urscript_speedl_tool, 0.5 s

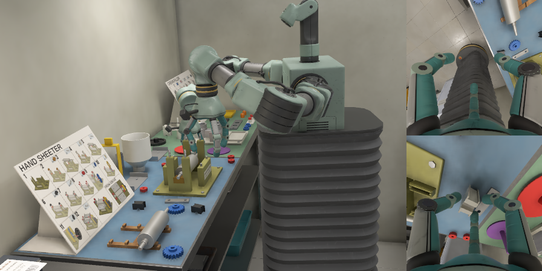R -95 625 1895, 0 100 0, 34 0 94, 41, tips 0 -36 147, 22 12 146, -21 13 146. L -6 400 1249, 1 100 0, -97 1 25, 82, tips 0 49 147, 42 -24 147, -42 -25 147. Base. Camera 669, -2 28 96, 100 7 0

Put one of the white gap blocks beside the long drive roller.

speedl(in_tool([0.000, 0.000, 0.001, 0.00, 0.00, 0.00]), a=5) # right
rq_move(220) # right
set_thumb([0.000, 0.026, 0.000]) # right
set_index([-0.018, -0.010, 0.002]) # right
set_middle([0.018, -0.012, 0.000]) # right
speedl(in_tool([0.000, 0.000, 0.000, 0.00, 0.00, 0.00]), a=5) # left
rq_move(108) # left
set_thumb([0.000, 0.000, 0.000]) # left
set_index([0.000, 0.000, 0.000]) # left
set_middle([0.000, 0.000, 0.000]) # left
set_base([0.000, 0.000, 0.000])
